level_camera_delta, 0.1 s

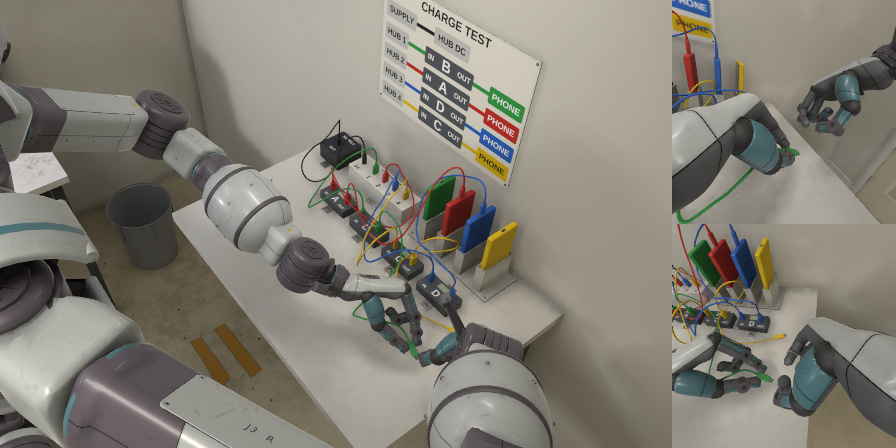R 182 995 606, -54 80 25, 78 36 50, 10, tips 24 37 133, 26 80 136, 9 55 93. L 138 1021 655, 44 68 -58, -88 20 -44, 0, tips 25 -44 153, 25 -71 156, 8 -54 84. Base. Camera 1882, 0 73 69, 100 0 0

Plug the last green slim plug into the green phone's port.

R500500502500500500501t501500500i500501500m500500500 L500500501500500500500t503486495i502516495m500500500 B500500500
